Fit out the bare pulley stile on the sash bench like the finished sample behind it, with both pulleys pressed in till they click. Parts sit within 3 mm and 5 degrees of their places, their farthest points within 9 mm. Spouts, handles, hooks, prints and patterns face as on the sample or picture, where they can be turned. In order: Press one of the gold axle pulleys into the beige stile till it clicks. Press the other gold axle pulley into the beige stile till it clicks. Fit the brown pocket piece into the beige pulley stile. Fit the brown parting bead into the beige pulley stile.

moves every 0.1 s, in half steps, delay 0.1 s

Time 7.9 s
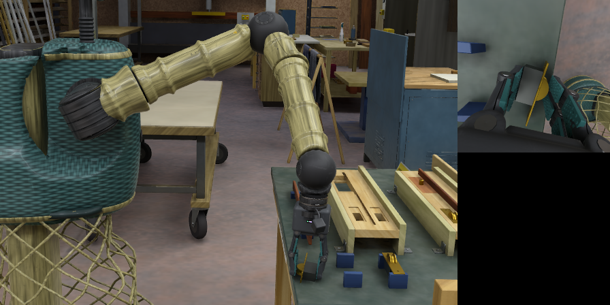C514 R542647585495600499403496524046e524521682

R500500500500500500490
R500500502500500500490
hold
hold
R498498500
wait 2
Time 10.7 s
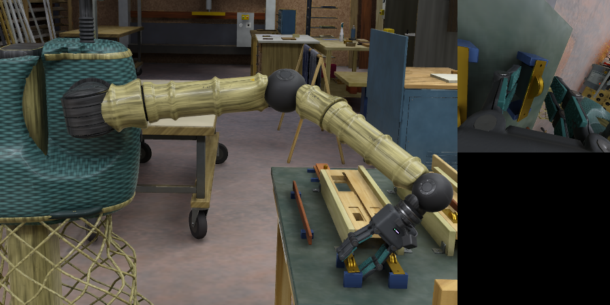C514 R568641581430571503429430503054e535557664

hold
hold
hold
hold
hold
R504494501
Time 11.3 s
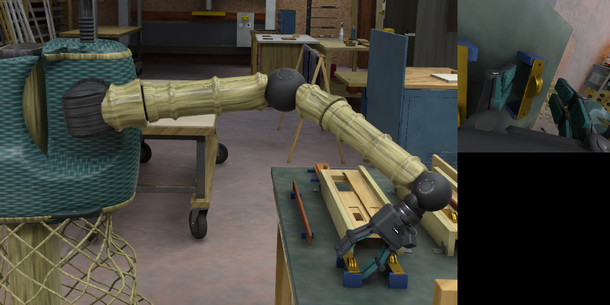C514 R568641581431572503428431503068e535557664

R510486500
R520474500498500492500
R526466499498500482500
R529460500498500462500e488432523
R525462501499500445500e479406539
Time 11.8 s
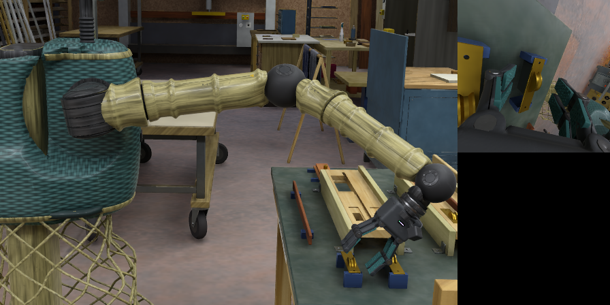C514 R573636581438578502422438503068e534548666

R509470502497500445500e474402544
R488482502498500449500e470408543
R472494502497500445500e463402540
R464500501498500441472e456394527
R468498502498500458500e465420511
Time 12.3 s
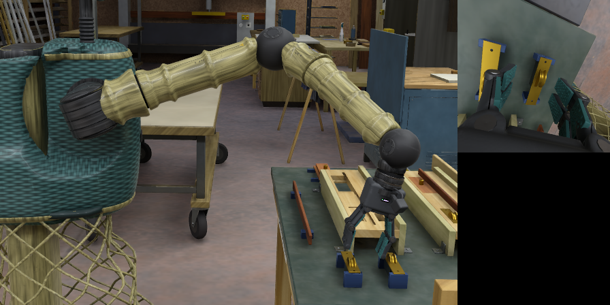C514 R571631581485599501401485504068e525521675

R478498502498500480500
R492504502499500494500
hold
hold
hold
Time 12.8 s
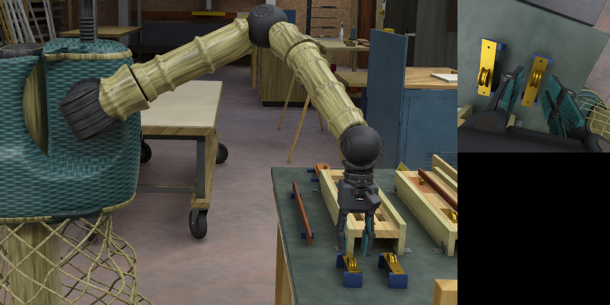C514 R567632581500600500400500504040e522516676

hold
hold
R502500500
hold
hold
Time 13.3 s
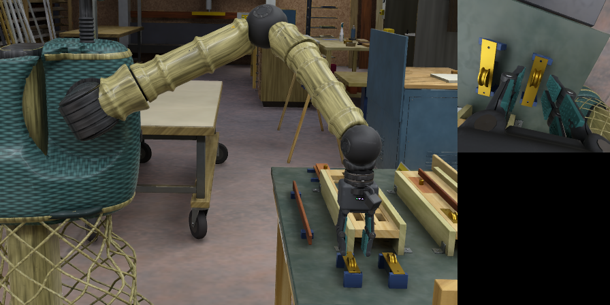C514 R567631581499600500400499504040e523516676

hold
R496504501500500498485
R494512501
R494522501
R496530501
R498526500
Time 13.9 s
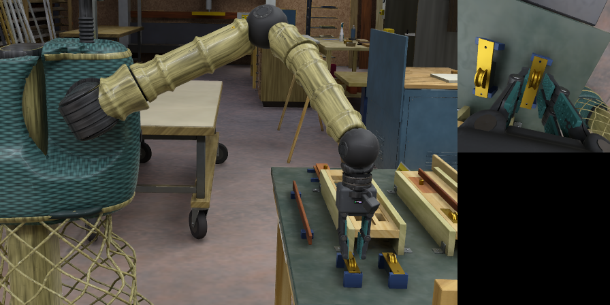C514 R566635581500600500400500504025e523517674

R498516500
R498506500
hold
hold
R500500500500498500475
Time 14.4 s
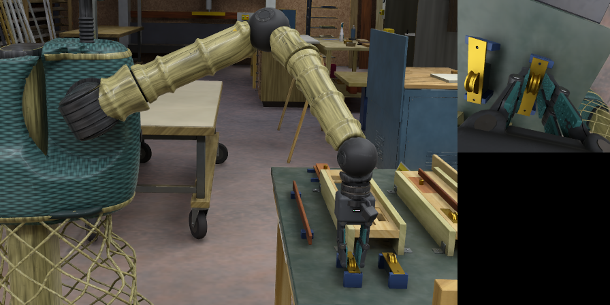C514 R566638581500600500400500504025e524518674

hold
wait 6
R498498502
hold
hold
hold
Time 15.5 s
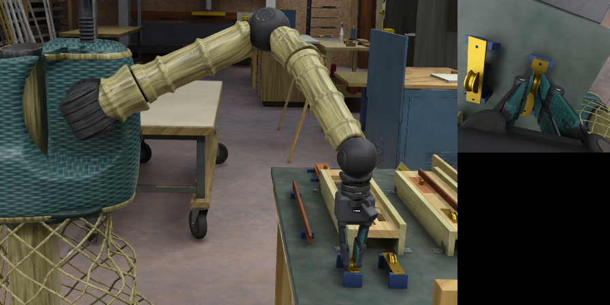C514 R566638581500600500400500503013e524518674

R500492500e501500504
R500482500e497496507
R500468502e492486510
R500454508e488478513
R504440520e482470524
R509436533e481472536
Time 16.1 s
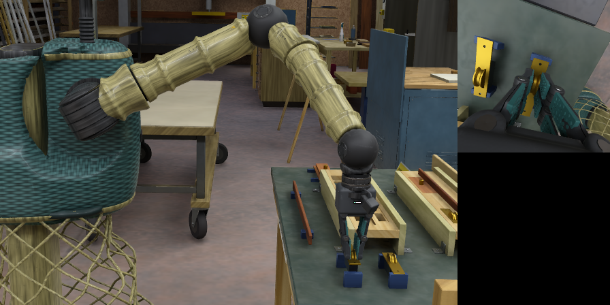C514 R566631582500600500400500503013e521513677

R515444554e478478553
R519456576e478484564
R524472591e478492574
R528486598e479496569
R529494602e471474547
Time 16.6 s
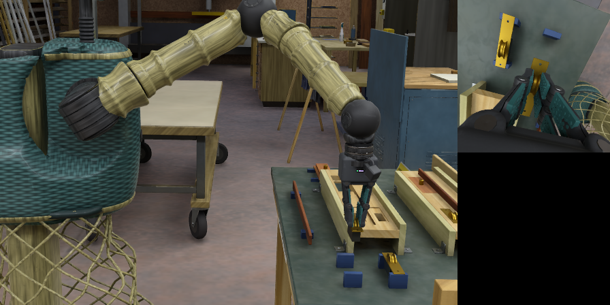C514 R571619600500600499400500503013e515510695

R528494600502502500500e461446518
R528490600e458436502
R528492600e460442496
R527496593e468452492
R524498581e474462491
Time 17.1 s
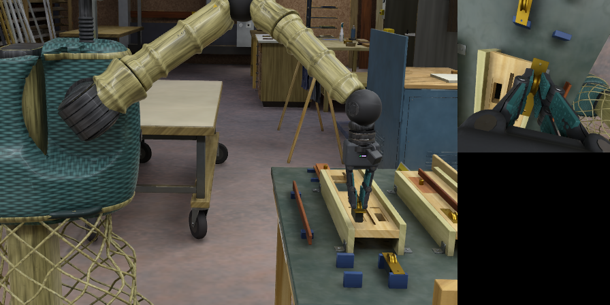C514 R579618627500600500400500504013e505496698

R519500564e482472489
R512504549e489480486
R508510529e494486483
R503512516e498492482
hold
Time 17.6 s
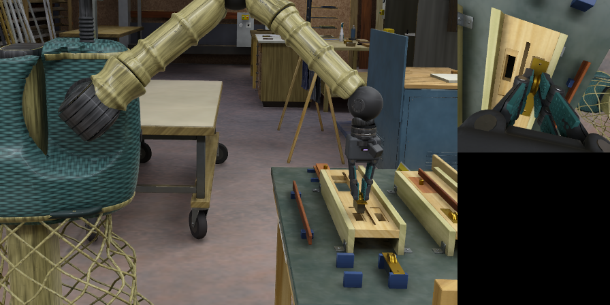C514 R583620640500600500400500504013e503491694

hold
hold
hold
hold
hold
R500504500
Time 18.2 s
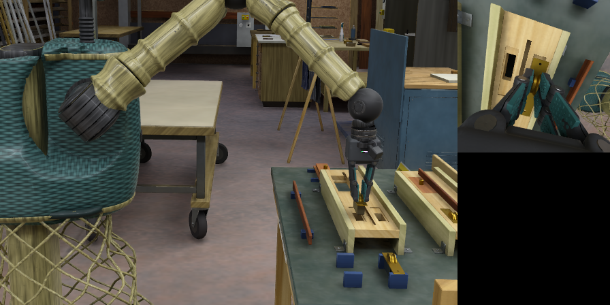C514 R583620641500600500400500504013e502491694

R500510500
R500518498
R500522498500498500500
R500526500
R500528500
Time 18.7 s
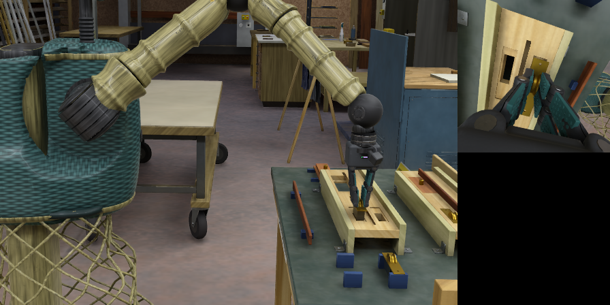C514 R583624640500600500400500503013e504493693

R500534500
R500544500
R502554500
R502564502
R504572501
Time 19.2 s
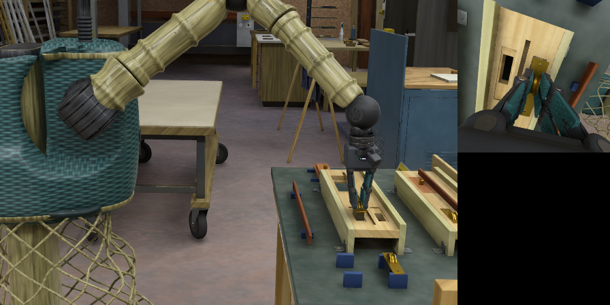C514 R582625640502600500400502503014e505493692

R504582499
R509510496500500502500
hold
R507498496
hold
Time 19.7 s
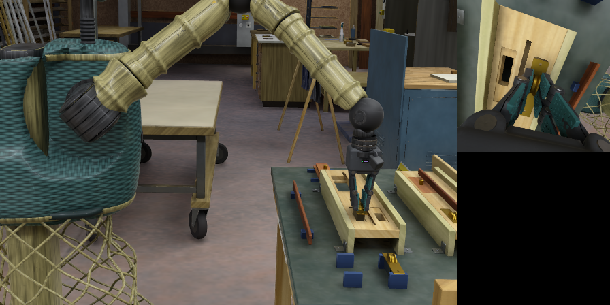C514 R583626640500600500400500503014e505494691

hold
R506504499
R504508499
R504516499
R504522499
